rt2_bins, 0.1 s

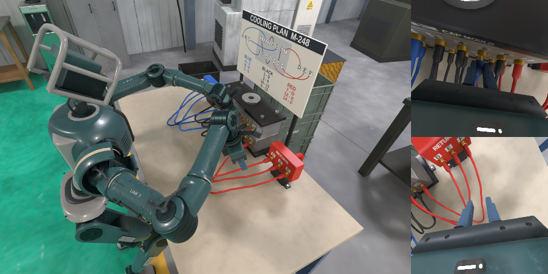R 474 -344 210, 36 -13 -92, -34 -94 0, 28. L 634 -57 143, 51 2 -86, 1 -100 -1, 16. Base. Camera 118 -764 808, 33 67 -67, 90 -44 1

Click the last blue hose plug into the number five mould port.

0 128 128 128 128 128 128 189 130 128 128 128 128 128 255 128 128 128
